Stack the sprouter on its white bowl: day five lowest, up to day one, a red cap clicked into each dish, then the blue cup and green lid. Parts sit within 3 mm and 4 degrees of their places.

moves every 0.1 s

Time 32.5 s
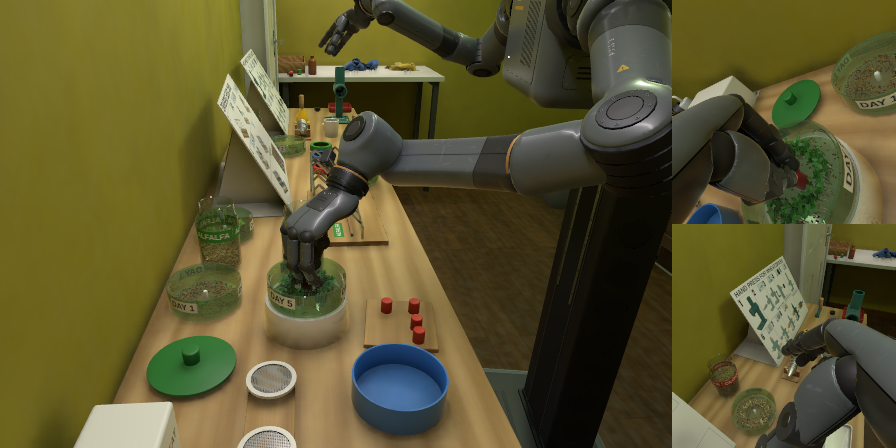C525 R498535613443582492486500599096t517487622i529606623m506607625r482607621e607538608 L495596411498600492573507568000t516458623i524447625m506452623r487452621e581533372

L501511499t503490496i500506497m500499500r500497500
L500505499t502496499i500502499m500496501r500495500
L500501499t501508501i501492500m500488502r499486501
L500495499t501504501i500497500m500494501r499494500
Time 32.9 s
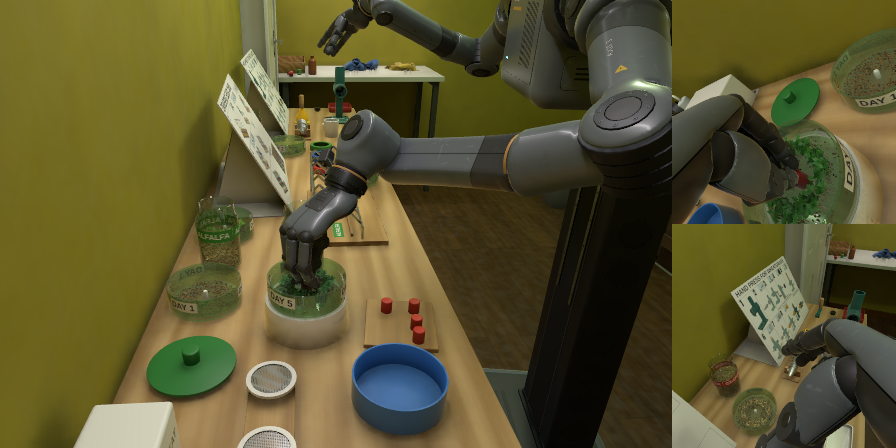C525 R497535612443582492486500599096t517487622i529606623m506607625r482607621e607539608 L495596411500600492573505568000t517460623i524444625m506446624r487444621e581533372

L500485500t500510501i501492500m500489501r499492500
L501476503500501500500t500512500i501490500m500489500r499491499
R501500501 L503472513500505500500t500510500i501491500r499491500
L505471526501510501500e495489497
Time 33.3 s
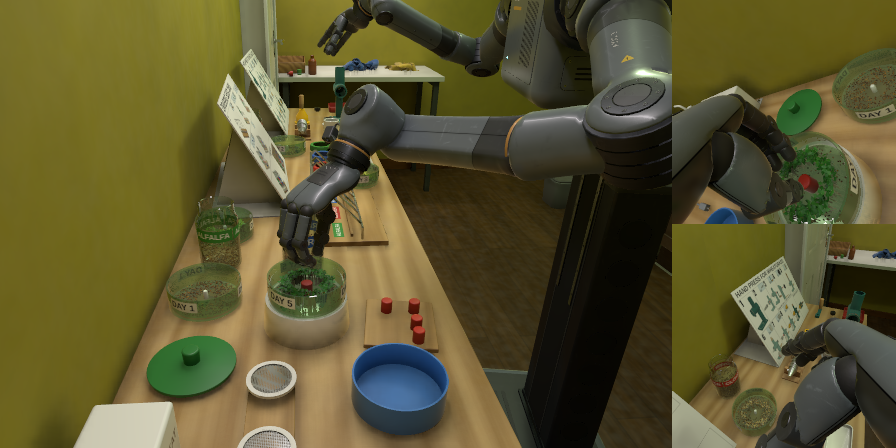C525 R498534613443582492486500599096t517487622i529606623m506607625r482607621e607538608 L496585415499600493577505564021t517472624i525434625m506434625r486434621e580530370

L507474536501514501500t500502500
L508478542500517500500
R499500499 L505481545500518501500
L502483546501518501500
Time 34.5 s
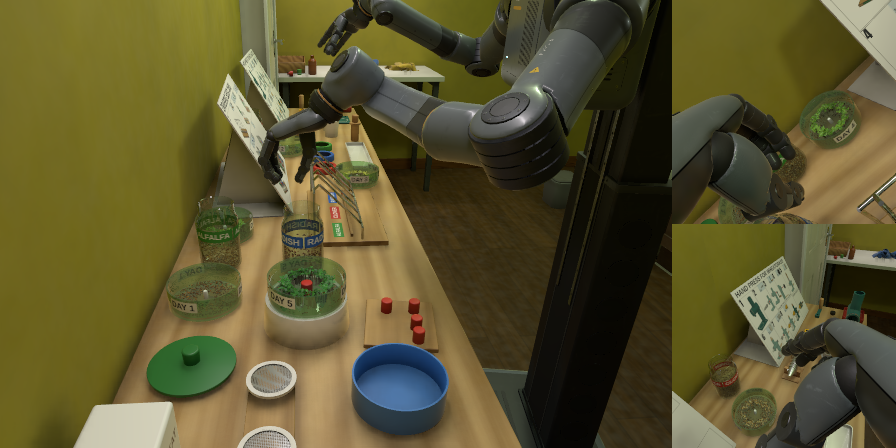C525 R498535613443582492486500599096t517487622i529606623m506607625r482607621e607538608 L482578469492600499599507489023t517473624i525433625m506433625r486433621e556537387

L467527522502518502500
L466530518502517502500
L467531515502517501500e485501515
L469529514501516501500e485499516
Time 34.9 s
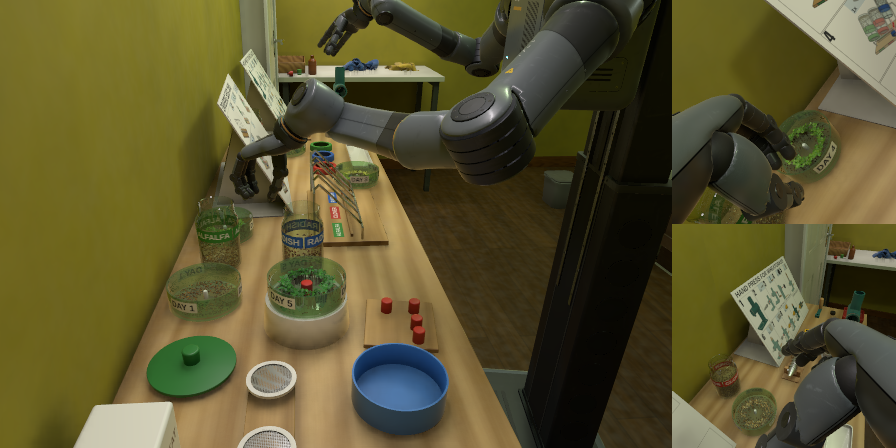C525 R498535612443582492486500599096t517487622i529606623m506607625r482607621e607539608 L467590478492600503592509463023t517473624i525433625m506433625r486433621e550538394

L475524511501512502500e488500515
L482517507501508501500e493501511
L491509502501504501500e496501506
Le500501501
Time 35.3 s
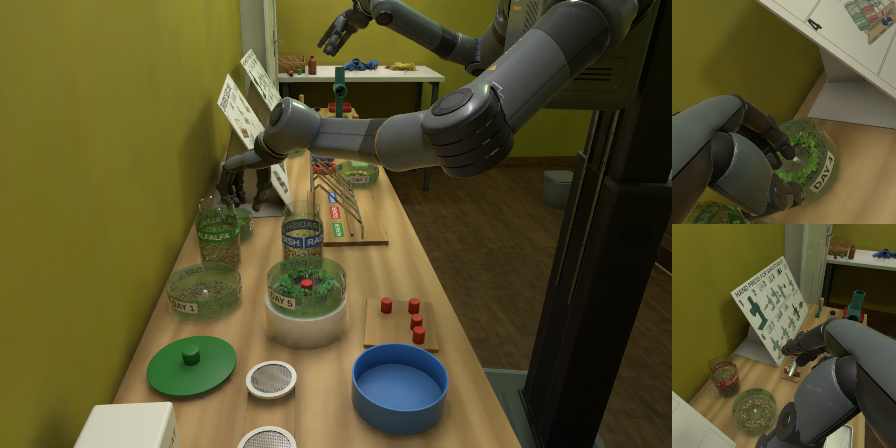C525 R497535613443582492486500599096t517487622i529606623m506607625r482607621e607539608 L461596481491599505588511453023t517473624i525433625m506433625r486433621e545538399

hold
hold
L500509499
L500517499
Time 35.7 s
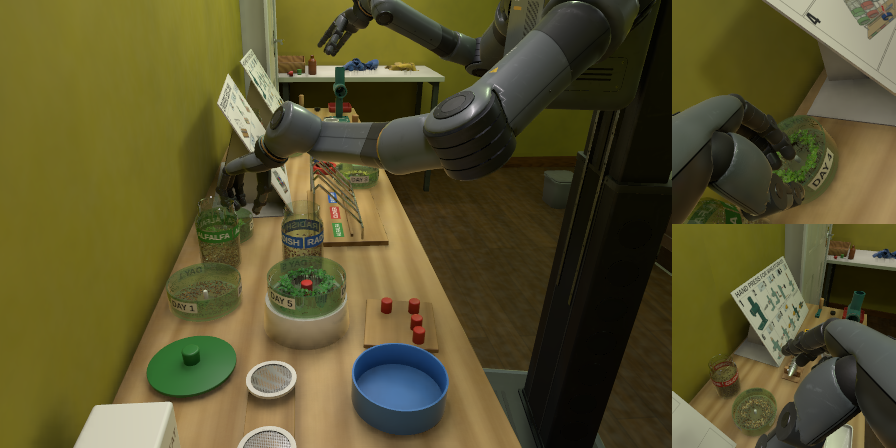C525 R498535613443582492486500599096t517487622i529606623m506607625r482607621e607538608 L461599481490599505588511453023t517473624i525433625m506433625r486433621e546539400

L500521499
L500519499
L500518499
L500513500500501500500
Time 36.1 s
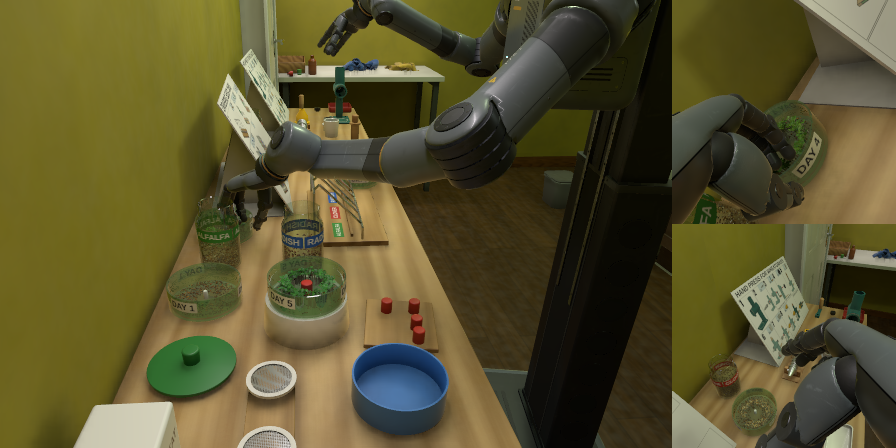C525 R498535612443582492486500599096t517487622i529606623m506607625r482607621e607539608 L461607480491599505588511453023t517473624i525433625m506433625r486433621e547542402

L501507501
L500502500500500500500
hold
Lt500497500i500503500m500503500r500503500
Lt500494500i500505500m500505500r500505500
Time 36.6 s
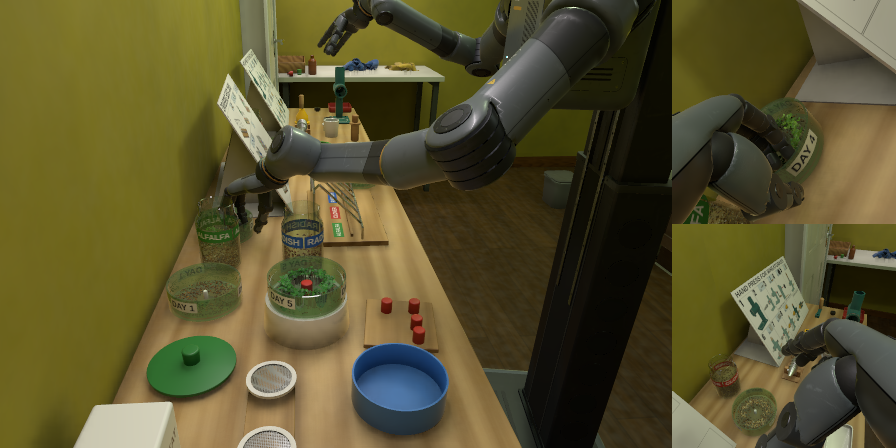C525 R498535613443582492486500599096t517487622i529606623m506607625r482607621e607539608 L461608480491599505588511453023t517473624i525434625m506434625r486434621e547543403

Lm500505500r500505500
Lt500495500i500505500m500505500r500506500
Lt500496500i500505500m500505500r501506500
Lt500496500i500505500m500505500r501506500
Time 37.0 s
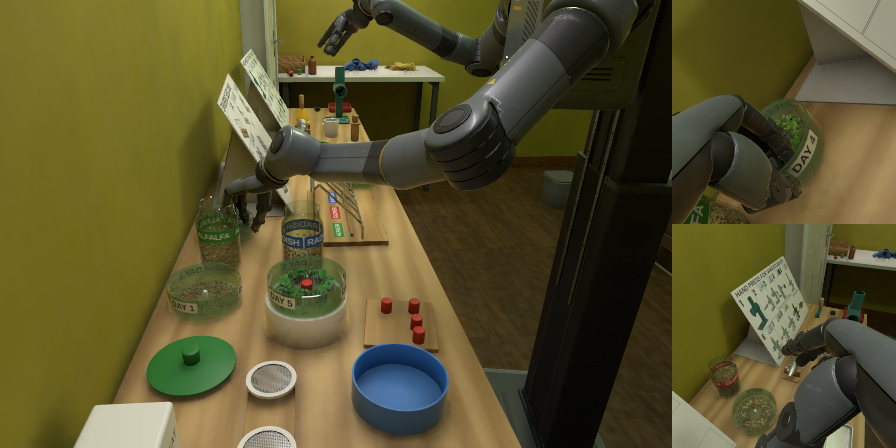C525 R498535613443582492486500599096t517487622i529606623m506607625r482607621e607539608 L461608481491599505588511453010t517466624i525440625m506440625r486441621e547543403

Lt500495500i499505500m500505500r501506500
Lt500495500i499506500m500505500r501506499
Lt500500499i499506500m500505500r500501499
Lt501492497i500505498m500502499r500502499
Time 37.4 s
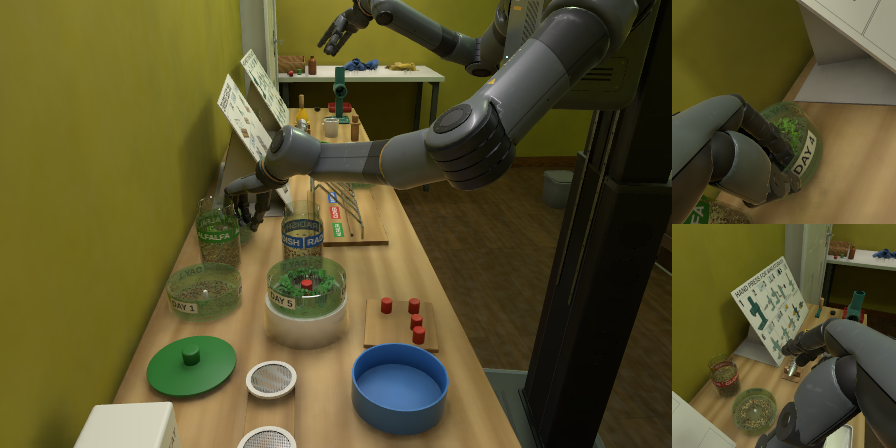C525 R498535613443582492486500599096t517487622i529606623m506607625r482607621e607539608 L461608481491599505588511453002t517463624i524444625m506445625r487446622e547543403

Lt503476490i499512494m500505497r500503499
Lt505464482i499518490m500507495r500505498
Lt504472487i499515493m500505497
R500500500 Li499517492m500505497
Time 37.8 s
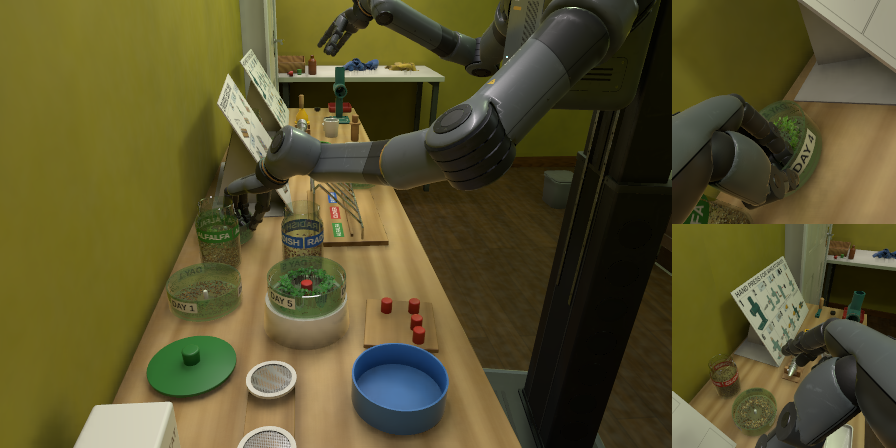C525 R498535613443582492486500599096t517487622i529606623m506607625r482607621e607539608 L461608480491599505588511453000t517460623i524445625m506448623r487445621e547543403

Lt503474488
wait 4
L499499500
hold
hold
hold
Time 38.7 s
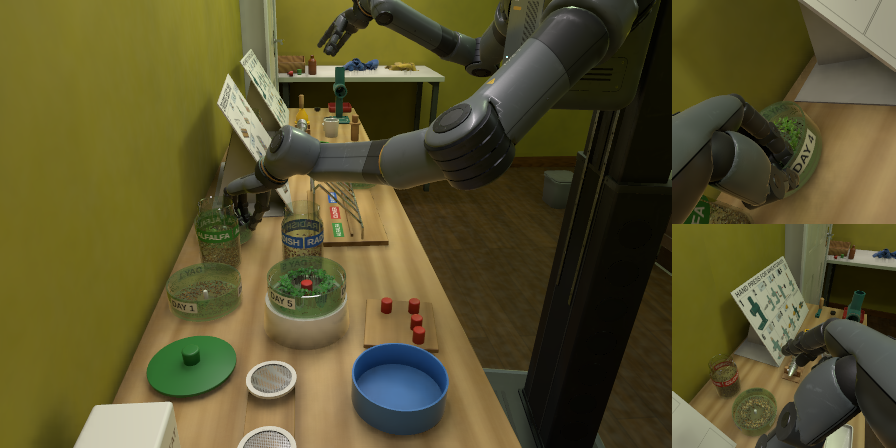C525 R497535613443582492486500599096t517487622i529606623m506607625r482607621e607539608 L461608480491599505588511453000t517460623i524445625m506448623r487445621e547543403

L500488500
L500475500
L500462500t503472487i499518492m500506497r500506497
L501454500t504470486i498519491
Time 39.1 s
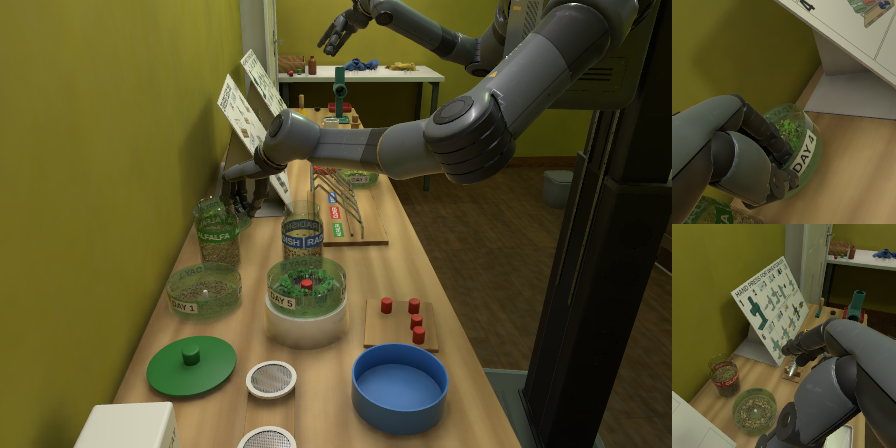C525 R497535613443582492486500599096t517487622i529606623m506607625r482607621e607539608 L461598480491599505588511453000t517460623i524445625m506448623r487445621e546539400

L500447500500499500500t505467482i498522489m500507496r501507497e492475487
L500444499500498500500t505464479i498524487m500509495
L502445498500492500500
L504446496500485499500t505465480
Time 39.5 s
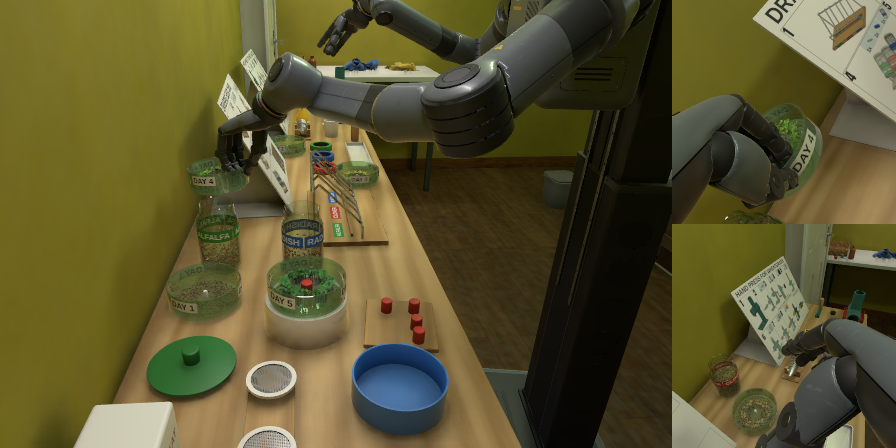C525 R497535613443582492486500599096t517487622i529606623m506607625r482607621e607539608 L461575480490599504590511458000t517460623i524445625m506448623r487445621e543530395

L508453491500482499500
L513461484500481500500e500488492
L520475473500481500500
L526486464500481500500
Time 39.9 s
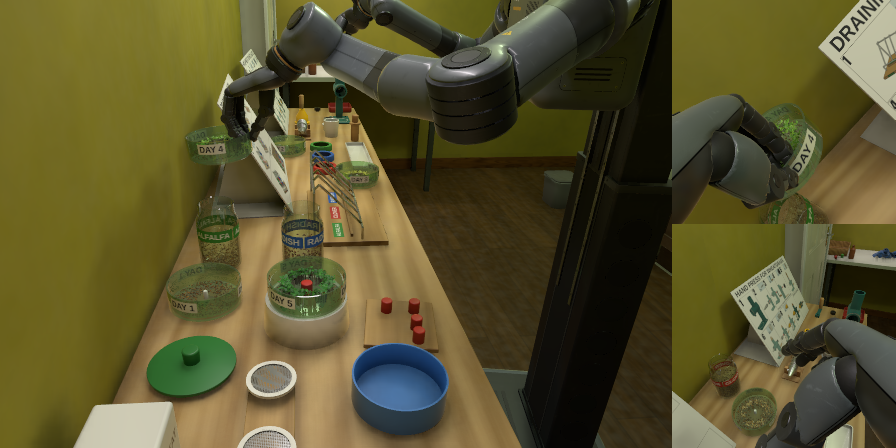C525 R497535613443582492486500599096t517487622i529606623m506607625r482607621e607539608 L466558473489599502598511484000t517460623i524445625m506448623r487445621e544525391

R500499498 L531496458500480500500
L532500456500481500500
R501500500 L532505457499481499500
L532510458499481499500e529493477
